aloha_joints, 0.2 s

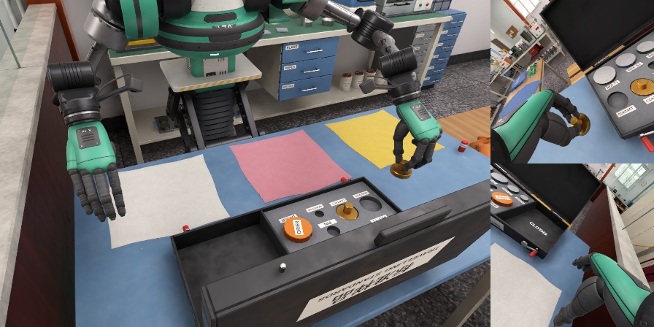R joints -6 35 20 131 38 -86 9, 409 -346 128, 0 1 -100, 100 0 0, 96, tips 15 -12 123, 21 106 124, 4 106 125, -13 107 122, -28 104 102. L joints 46 59 -47 106 41 -68 46, 546 274 108, 1 0 -100, -100 -8 -1, 9, tips 16 -33 124, 24 -58 126, 6 -56 125, -10 -43 56, -22 -41 51. Torso joints 280. Base. Camera 925 -301 546, -72 33 -61, 41 91 1
[0.808, 1.024, -0.828, 1.858, 0.719, -1.178, 0.811, 0.09, 0.016, -0.033, 0.124, 0.024, -0.058, 0.126, 0.006, -0.056, 0.125, -0.010, -0.043, 0.056, -0.022, -0.041, 0.051, -0.105, 0.607, 0.352, 2.281, 0.670, -1.500, 0.162, 1.00, 0.015, -0.012, 0.123, 0.021, 0.106, 0.124, 0.004, 0.106, 0.125, -0.013, 0.107, 0.122, -0.028, 0.104, 0.102, 0.280, 0.000, 0.000, 0.000]

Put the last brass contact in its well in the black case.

[0.848, 0.906, -0.862, 1.834, 0.673, -1.226, 0.797, 0.00, 0.017, -0.049, 0.118, 0.022, -0.048, 0.122, 0.005, -0.050, 0.122, -0.010, -0.043, 0.056, -0.021, -0.041, 0.051, -0.106, 0.607, 0.354, 2.281, 0.671, -1.499, 0.162, 1.00, 0.015, -0.012, 0.123, 0.021, 0.106, 0.124, 0.004, 0.106, 0.125, -0.013, 0.107, 0.122, -0.028, 0.104, 0.102, 0.280, 0.000, 0.000, 0.000]
